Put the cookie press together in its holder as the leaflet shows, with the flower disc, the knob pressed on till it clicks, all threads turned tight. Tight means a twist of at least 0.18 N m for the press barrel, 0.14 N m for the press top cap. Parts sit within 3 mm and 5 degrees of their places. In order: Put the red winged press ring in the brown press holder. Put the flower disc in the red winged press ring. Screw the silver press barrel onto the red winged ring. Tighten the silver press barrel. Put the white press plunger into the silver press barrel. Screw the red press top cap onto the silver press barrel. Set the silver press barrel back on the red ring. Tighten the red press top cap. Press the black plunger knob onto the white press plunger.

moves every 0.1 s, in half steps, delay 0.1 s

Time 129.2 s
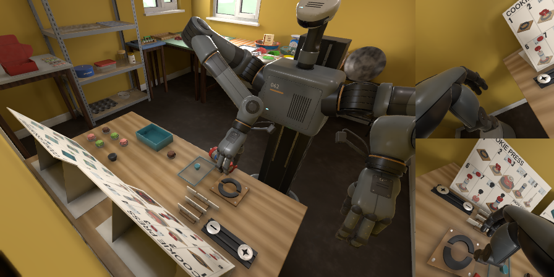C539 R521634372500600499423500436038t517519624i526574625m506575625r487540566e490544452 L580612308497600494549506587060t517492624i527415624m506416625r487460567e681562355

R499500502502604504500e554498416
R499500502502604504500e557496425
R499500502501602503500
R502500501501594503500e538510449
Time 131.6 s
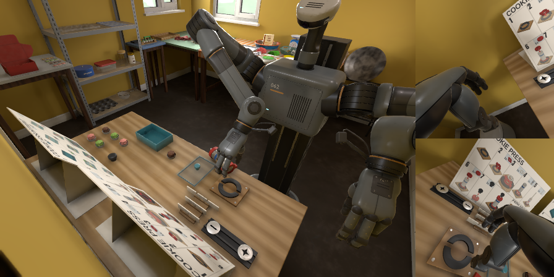C539 R522634372500600501436500423065t516506624i527588625m506587625r487540566e493539455 L580612308497600495549506587060t517492624i527415624m506416625r487460567e681562355

R500500500499400497500e485508560
R498500499498418496500
R500500500501440496500
R499500502502450497500e537452485
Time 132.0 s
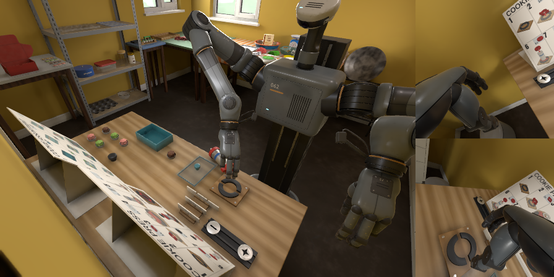C539 R522634373499600500503500400065t516506624i527588625m506587625r487540566e489541468 L580612308497600494549506587060t517492624i527415624m506416625r487460567e681563355

R499500502501454498500e579418453
R488496492496466502500e570434456
R488496492498478503500e512490489
R504502505502482497500e464532514
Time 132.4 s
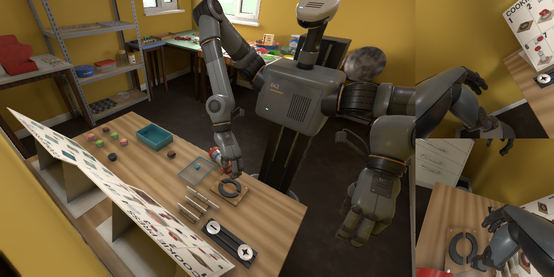C539 R522634372499600499535500406065t516506624i527588625m506587625r487540566e501528461 L580612308497600494549506587060t517492624i527415624m506416625r487460567e681562355

R509504511503480495500
R505500506501482498500
R502500501502484501500
R503498499502484501500
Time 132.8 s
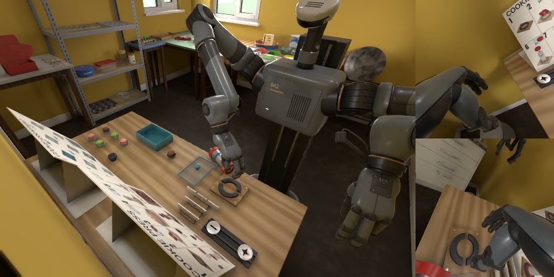C539 R522635373500600500547500412065t516506624i527588625m506587625r487540566e493537465 L580612309497600494549506587060t517492624i527415624m506416625r487460567e681562355

R503498499500484500500
R500500500499484497500
R499500502501484498500
R500500500500484500500
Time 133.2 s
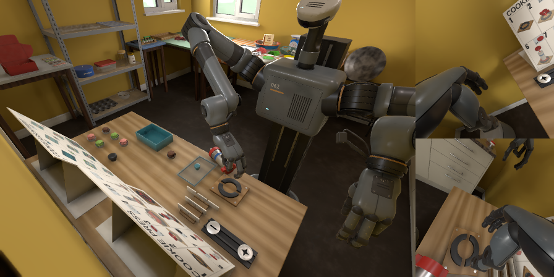C539 R522634372500600500557500418065t516506624i527588625m506587625r487540566e488544467 L580612308497600494549506587060t517492624i527415624m506416625r487460567e681562355

R501498498500484500500
R501500498500486500500
R502500501501476498500
R502500501499444497500
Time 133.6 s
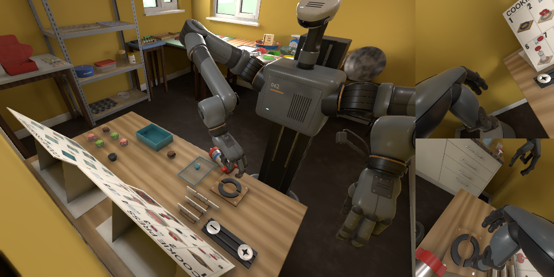C539 R522634372499600500566501424065t516506624i527588625m506587625r487540566e485548466 L580612308497600494549506587060t517492624i527415624m506416625r487460567e681562355

R500498500499414497500e479564456
R498498499501408496500
R501498498501420496500
R501498498501454498500e503518463
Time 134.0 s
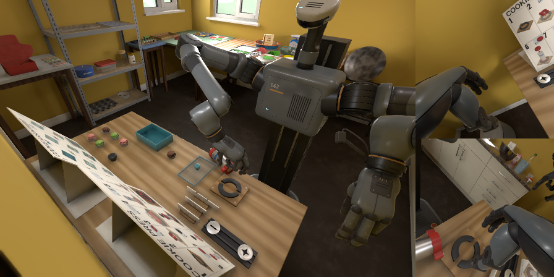C539 R521634373500600500595500468065t516506624i527588625m506587625r487540566e481560459 L580612308497600494549506587060t517492624i527415624m506416625r487460567e681562355

hold
R502498501500498500500
hold
hold
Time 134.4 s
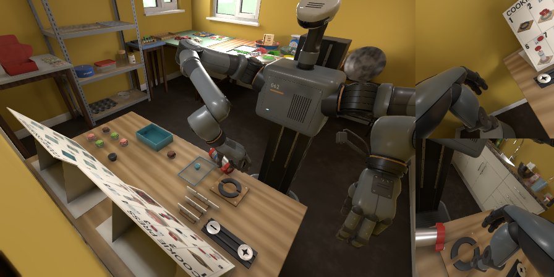C539 R522634373500600500599500488065t516506624i527588625m506587625r487540566e481562454 L580612308497600494549506587060t517492624i527415624m506416625r487460567e681563355

hold
Rt500501500i500499500m500499500
Rt500506500i499494500m500494500
Rt500512500i499488500m500488500
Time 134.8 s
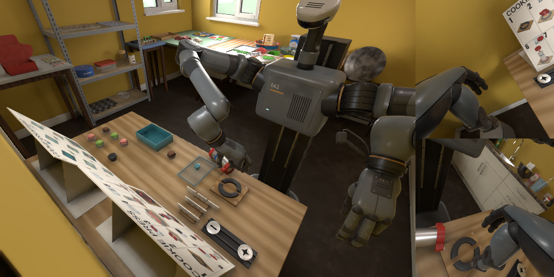C539 R522634373500600500599500488064t517506624i527587625m506586625r487540566e481563454 L580612308497600494549506587060t517492624i527415624m506416625r487460567e681563355

Rt500512500i499488500m500489500
Rt500503500i500498500m500498499
Rt501511498i500495499m500494498r500500498
Rt500502500i500498500m500498500r500500501
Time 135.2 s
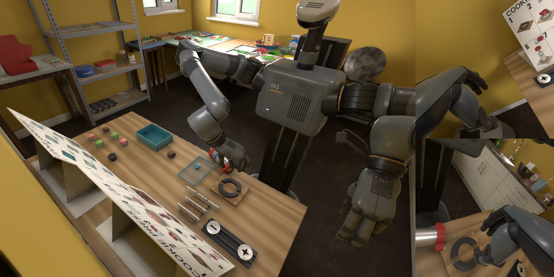C539 R522634373500600500599500488044t517517624i526577625m506577625r487540566e481562454 L580612308497600494549506587060t517492624i527415624m506416625r487460567e681563355

Rt501506499i500495499m500495499r500500499
Rt501513497i499491499m500493498r500500498
Rt500498500i500501500m500501500r500500501e496510502
Re491528503
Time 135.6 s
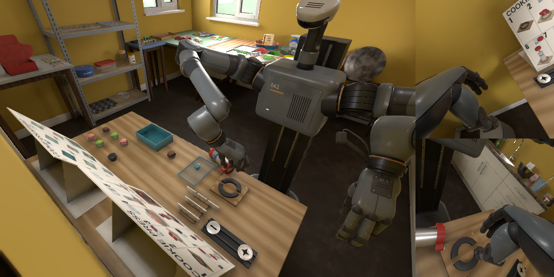C539 R522634373500600500599500488024t518528622i526569624m506569623r487540565e481562454 L580612308497600494549506587060t517492624i527415624m506416625r487460567e681563355

R500500500t499491502r500500502e487540508
Rm500502501e487544508
R500500500500508500500e488542514
R503500499499532502500e489522529
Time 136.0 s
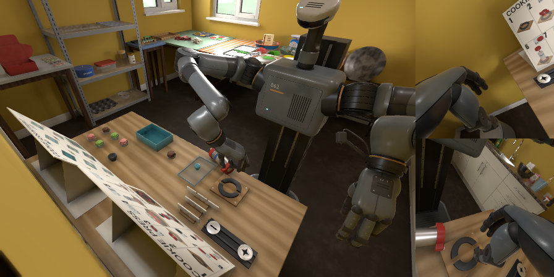C539 R522634373500600500599500487039t517519624i526574624m506574625r487540567e479570456 L580612308497600494549506587060t517492624i527415624m506416625r487460567e681562355

R503502499499558502500
R502500501501580503500
R501502503501592503500e504452561
R500502500499586502500e513434548
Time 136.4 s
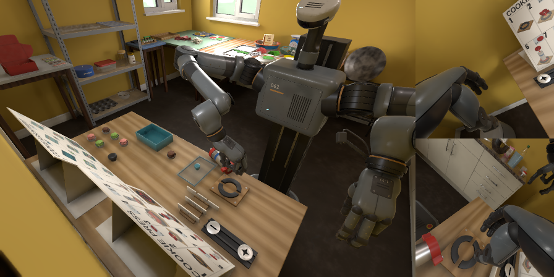C539 R522634372499600501582501443039t517519624i526574624m506574625r487540567e477570465 L580612308497600494549506587060t517492624i527415624m506416625r487460567e681563355

R500502500499576502500e518432530
R500500500499570502500
R500500500499568502500
R500500500499568502500
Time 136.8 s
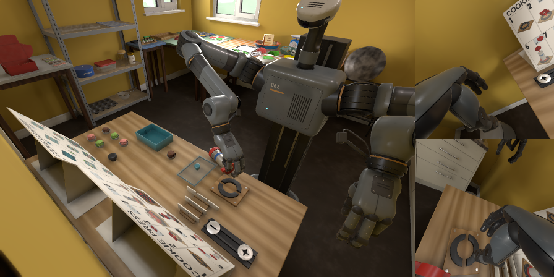C539 R522635372500600501540501408039t517519624i526574624m506574625r487540567e480558472 L580612308497600495549506587060t517492624i527415624m506416625r487460567e681562355

R500500500498570503500
R501500498498580503500
R499500497498594503500
R498500499498604503500e506502431
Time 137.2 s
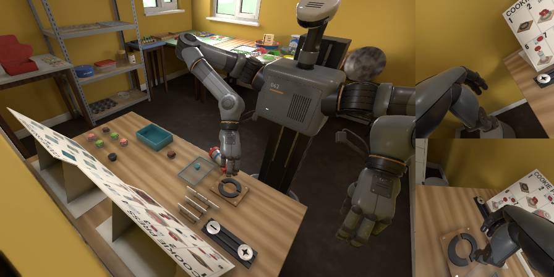C539 R522635373500600501485501401039t517519624i526574624m506574625r487540567e479561472 L580612308497600494549506587060t517492624i527415624m506416625r487460567e681562355

R497500498498606503500
R498500499499608504500e526488396
R498500499501610506500
R497500501501602506500e540494401
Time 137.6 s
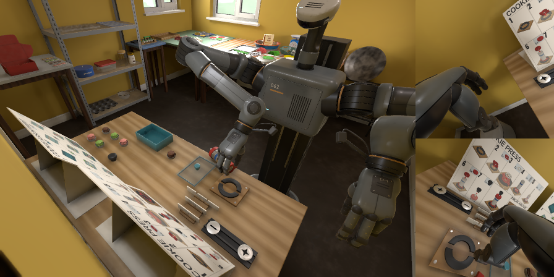C539 R522635372501600499419500441039t517519624i526574624m506574625r487540567e482560455 L580612308497600494549506587060t517492624i527415624m506416625r487460567e681563355

R497500501502594504500
R499498502501566503500
R501500503502530501500
hold
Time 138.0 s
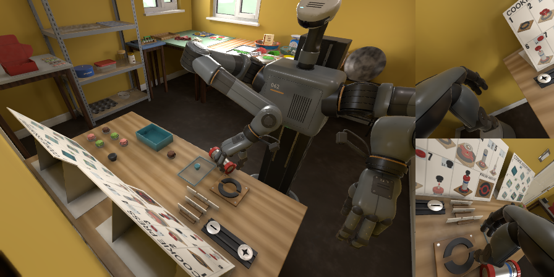C539 R522635372500600499400500495039t517519624i526574624m506574625r487540567e489561438 L580612308497600494549506587060t517492624i527415624m506416625r487460567e681562355

hold
R500500500502502501500
R500500500502520501500e513492485
R500500500500538500500e527476475
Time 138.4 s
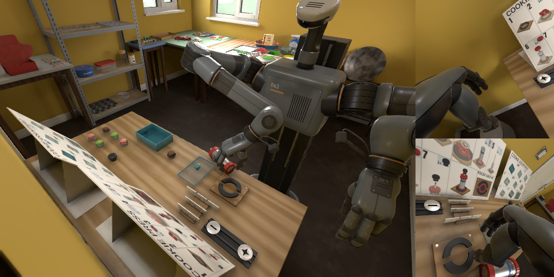C539 R522635372500600500400500498039t517519624i526574624m506574625r487540567e489561437 L580612308497600494549506587060t517492624i527415624m506416625r487460567e681562355

R500500500500530500500
R500498500
hold
hold
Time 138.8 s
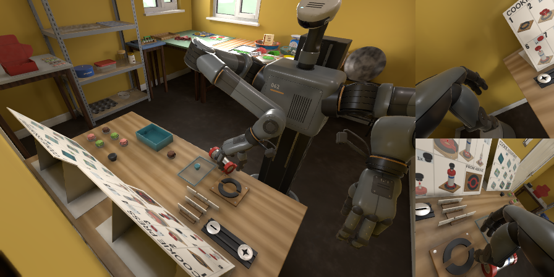C539 R522635372500600500401500515039t517519624i526574624m506574625r487540567e493558434 L580612308497600494549506587060t517492624i527415624m506416625r487460567e681562355

R500500500500512500500e514484490
R500500500499524502500e525474485
R500500500499520502500
R500500500
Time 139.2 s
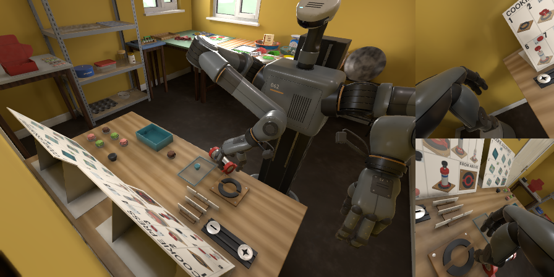C539 R522635372500600500403500526039t517519624i526574624m506574625r487540567e495555432 L580613308497600494549506587060t517492624i527415624m506416625r487460567e681562355

hold
hold
R499500502500514500500e516484491
R500500500502524501500e525474485
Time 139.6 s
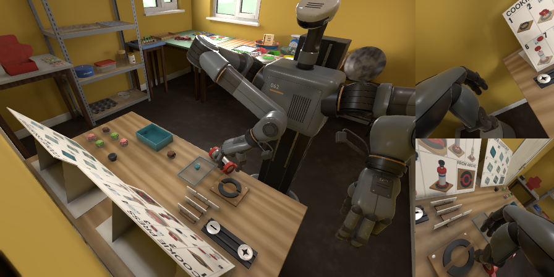C539 R522635372500600500404500528039t517519624i526574624m506574625r487540567e496555432 L580612308497600494549506587060t517492624i527415624m506416625r487460567e681563355

R501498498502518501500
hold
hold
hold
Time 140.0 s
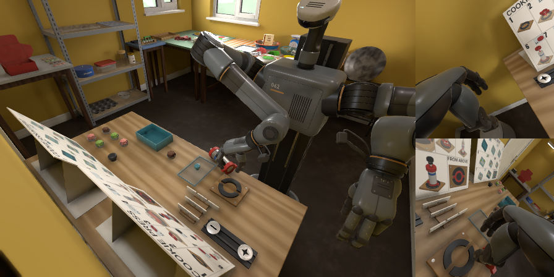C539 R522635372500600501408500538039t517519624i526574624m506574625r487540567e499552430 L580612308497600495549506587060t517492624i527415624m506416625r487460567e681562355

R499500502500514500500e513486495
R500500500499526502500e524478490
R501498498499518502500
R500498500500506500500
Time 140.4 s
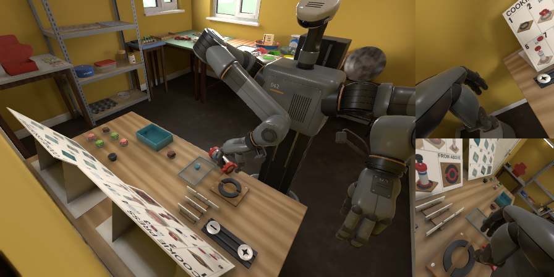C539 R522635372500600500413500549039t517519624i526574624m506574625r487540567e502549429 L580612308497600494549506587060t517492624i527415624m506416625r487460567e681562355

hold
hold
R499502502500514500500e529474493
R499502502500526500500e565442487
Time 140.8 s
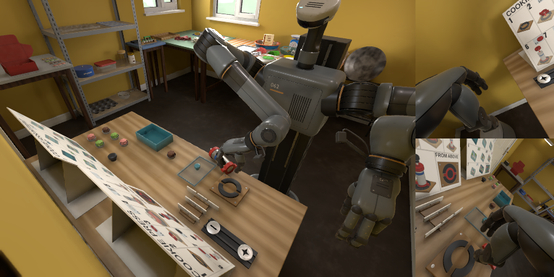C539 R521635372500600500414500550039t517519624i526574624m506574625r487540567e502549428 L580612308497600494549506587060t517492624i527415624m506416625r487460567e681562355

R498498499499520502500e557452488
hold
hold
hold
